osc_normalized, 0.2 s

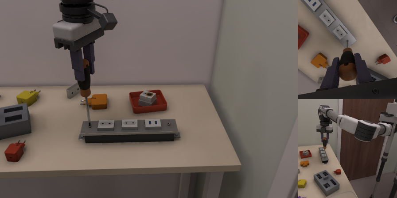R 704 22 194, 1 1 -100, -99 11 -1, 28. Base. Camera 208 -280 474, 81 24 -53, 30 -95 2

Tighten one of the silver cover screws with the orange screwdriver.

[-0.002, 0.002, 0.000, 0.000, 0.005, -0.667, 0.66, 0.000, 0.000, 0.000]
